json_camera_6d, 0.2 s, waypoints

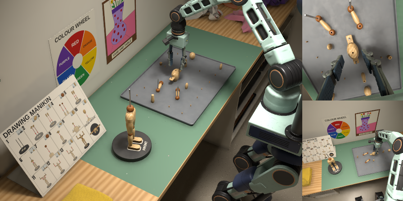R 127 -184 2093, 0 75 66, -85 -34 40, 53. Base. Camera 1339, 0 -76 -65
{"arm": {"position": [0.127, -0.184, 2.093], "rotation": [-0.525, 0.559, -0.642, -0.851, -0.344, 0.396], "gripper": 0.053}, "base": [0.000, 0.000, 0.000]}

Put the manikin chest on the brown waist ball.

{"arm": {"position": [0.126, -0.176, 2.098], "rotation": [-0.515, 0.562, -0.647, -0.857, -0.337, 0.390], "gripper": 0.053}, "base": [0.000, 0.000, 0.000]}
